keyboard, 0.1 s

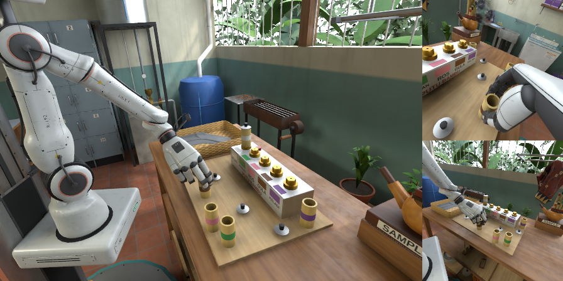R -65 485 704, 32 95 6, 47 -11 -88, 33, tips 22 36 176, 34 90 178, 9 91 178, -14 60 80, -31 59 72. Base. Camera 568, -3 42 91, 100 7 0

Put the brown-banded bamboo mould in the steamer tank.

> d2 r9 x15
